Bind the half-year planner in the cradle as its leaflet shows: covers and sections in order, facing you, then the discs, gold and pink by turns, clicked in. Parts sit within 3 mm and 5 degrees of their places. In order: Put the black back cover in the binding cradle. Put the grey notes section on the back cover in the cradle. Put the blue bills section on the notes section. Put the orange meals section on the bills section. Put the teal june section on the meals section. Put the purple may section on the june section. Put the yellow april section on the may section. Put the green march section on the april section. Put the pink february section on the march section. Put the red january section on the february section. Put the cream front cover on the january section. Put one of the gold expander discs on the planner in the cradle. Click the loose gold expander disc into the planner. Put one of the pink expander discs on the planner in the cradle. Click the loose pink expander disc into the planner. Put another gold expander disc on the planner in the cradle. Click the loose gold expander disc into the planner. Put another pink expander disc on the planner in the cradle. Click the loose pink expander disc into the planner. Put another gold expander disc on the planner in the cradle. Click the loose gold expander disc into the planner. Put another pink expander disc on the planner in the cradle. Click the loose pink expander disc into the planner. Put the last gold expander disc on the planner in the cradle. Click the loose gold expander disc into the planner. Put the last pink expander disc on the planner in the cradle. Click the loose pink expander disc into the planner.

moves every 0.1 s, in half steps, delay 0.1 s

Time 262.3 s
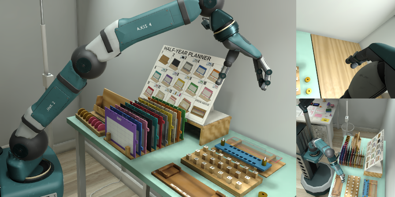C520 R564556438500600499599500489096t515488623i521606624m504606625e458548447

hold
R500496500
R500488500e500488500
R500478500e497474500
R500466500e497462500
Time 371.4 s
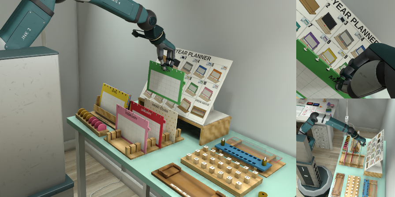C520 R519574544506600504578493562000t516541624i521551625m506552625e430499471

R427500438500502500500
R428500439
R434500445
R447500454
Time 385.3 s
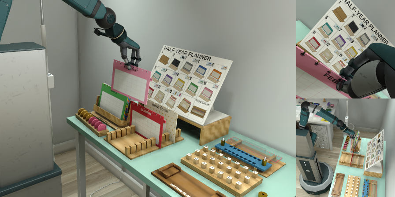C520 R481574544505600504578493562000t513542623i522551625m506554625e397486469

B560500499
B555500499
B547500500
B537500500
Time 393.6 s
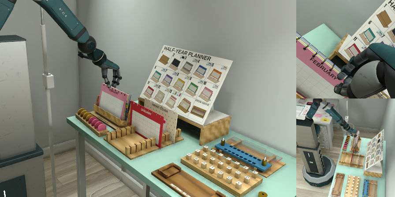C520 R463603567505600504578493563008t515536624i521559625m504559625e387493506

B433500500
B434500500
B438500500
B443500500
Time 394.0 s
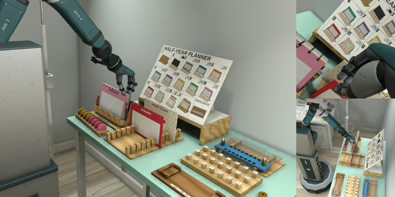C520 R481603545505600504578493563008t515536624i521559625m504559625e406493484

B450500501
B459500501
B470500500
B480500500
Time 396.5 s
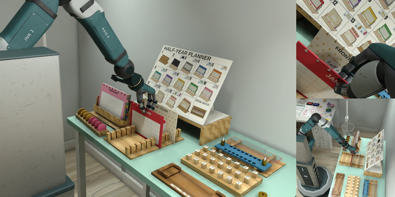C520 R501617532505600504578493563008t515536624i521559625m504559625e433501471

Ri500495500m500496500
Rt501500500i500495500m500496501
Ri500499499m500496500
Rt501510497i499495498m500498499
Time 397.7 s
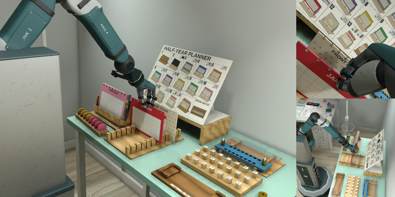C520 R502611532505600505578493563000t515542624i521553625m504554625e430498469

R500396500
R500398500
R498404499
R492412493
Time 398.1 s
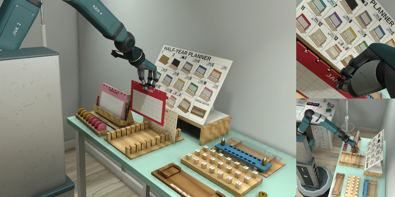C520 R501590532506600505578493563000t515542624i521553625m504554625e421491462

R485422487
R473450476
R467480471
R476498479
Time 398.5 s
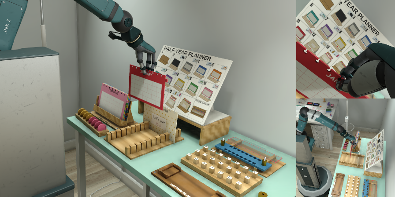C520 R498574529506600505578493563000t515542624i521553625m504554625e413487455

hold
hold
hold
hold
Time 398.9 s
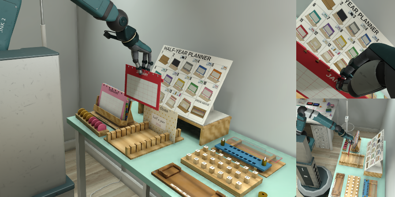C520 R495574526505600504578493563000t515542624i521553625m504554625e410486453

B507500500
B519500500
R496500505 B532500500
B544500500
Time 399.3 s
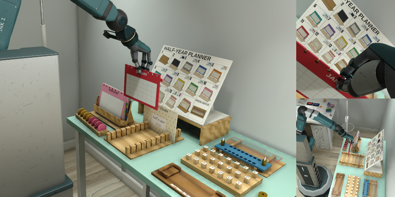C520 R494574527505600505578493563000t515542624i521553625m504554625e408486455

B553500500
B559500500
B563500500
B564500499
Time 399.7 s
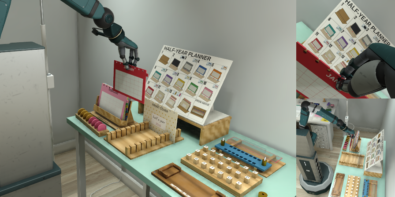C520 R479574545505600504578493563000t515542624i521553625m504554625e394486472

B560500499
B554500500
B545500500
B534500500
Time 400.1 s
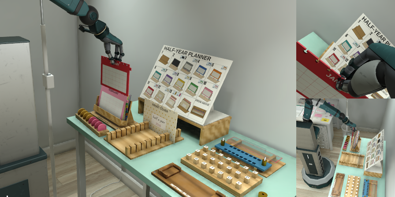C520 R462574565505600504578493563000t515542624i521553625m504554625e377486492

B521500500
Rt505535480i498477488m501488493
hold
hold
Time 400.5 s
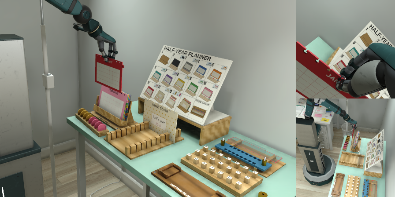C520 R456574573505600504578493563000t515542624i521553625m505554625e371486499

hold
R499504502
R500522503503500500500m498487492
R503546505505502497500
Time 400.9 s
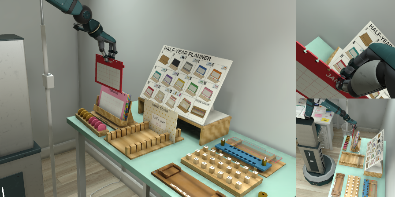C520 R456574573505600504578493563000t515542624i521553625m507554625e371486499

R504572511508502497500
R502588513508502497500
R498594509507502498500
R493590505504500498500
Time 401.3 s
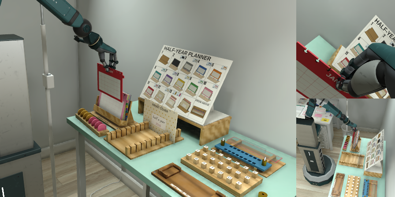C520 R457588575508599509579489561000t515542624i521553625m505554624e377488504

R492570501
R493546499
R496522499
hold
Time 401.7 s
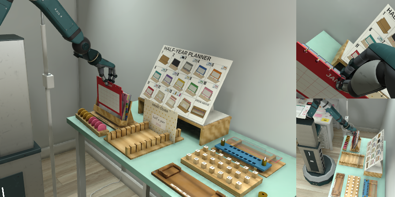C520 R456604575508599510579487561000t515542624i521553625m505554624e383492510

R500500500
hold
R500502500
R496512505501498498500
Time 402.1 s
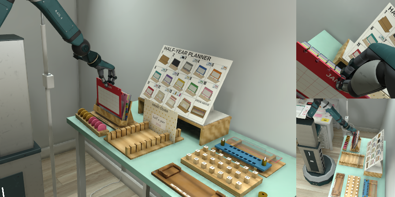C520 R455605575508599510579487561000t515542624i521553625m505554624e384493510

R492524506500496497500
R492528506
R495524503
R500518503
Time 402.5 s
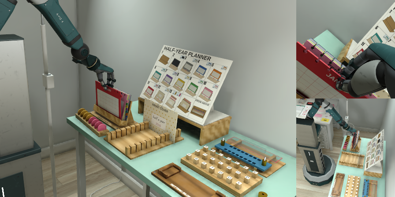C520 R454609576509599511577486562000t515542624i521553625m505554624e385494512

R506514505500500500500
R509512508
R508508507
R505504504
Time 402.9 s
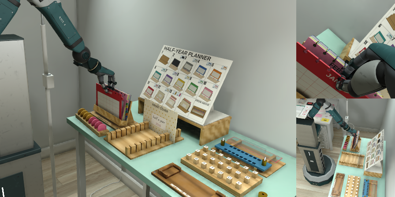C520 R455612577509599511577486562000t515542624i521553625m505554624e388496514

R500502503
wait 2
Rt502518493i499488495m500493497
R500500500t501500500i500499500m500499500
Rt500498500i500502500m500502500
Rt500496500i500504500m500504500
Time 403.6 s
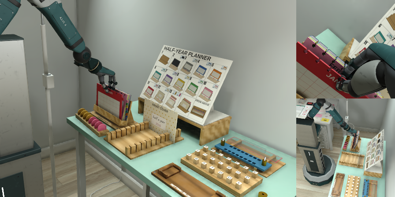C520 R456612578509599511577486562000t515541624i521554626m505555625e388497515

R500498500t500493499i500507499m500507499
R500496500t500492499i500507499m499507500
R502488501t501495500i500504500m499502500
R505478504i500501501
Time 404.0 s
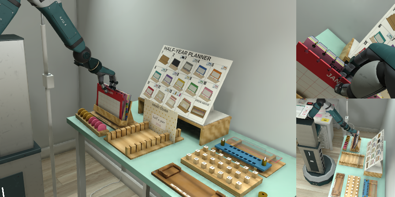C520 R456612578509599511577486562010t515535624i521560625m505560624e388496515

R506468505m500499501
R510464506t500503500i500497500m500498500
R536464516496500502500t500507499i500496499
R566472528493500505500t500502500i500498500m500498500
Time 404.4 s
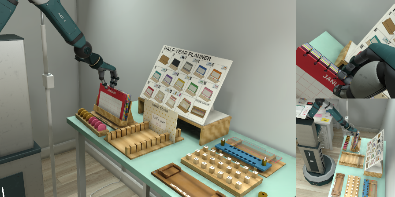C520 R457606579509599511577486562013t515533624i521561626m504561625e386495513

R574488533492500506500t501507498i500494498m500498499
R564502530493500505500t500498500i500501500m500501500
R536504516t500498501i500501501m500500501
R513500503i500503501m500500501
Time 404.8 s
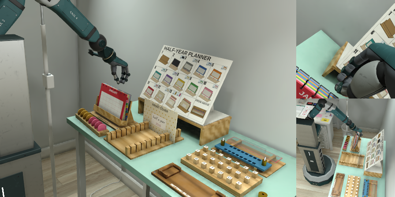C520 R471603585505600505578493562003t516539623i521556624m504558624e393500517

hold
hold
R500502500500500500500
B493500500
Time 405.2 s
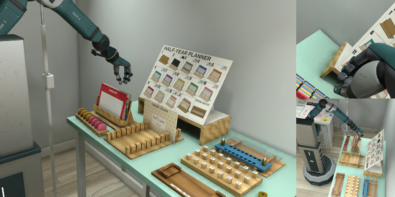C520 R473603585506600505578493562009t515535624i521559625m504559625e394501517

R500500500 B481500500
B467500500
B456500499
B447500499
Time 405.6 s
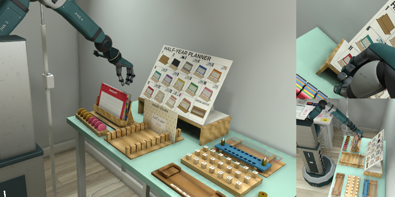C520 R477603580506600504578493562009t515535624i521559625m504559625e399501512

B441500499
B437500499
B437500499
B440500500
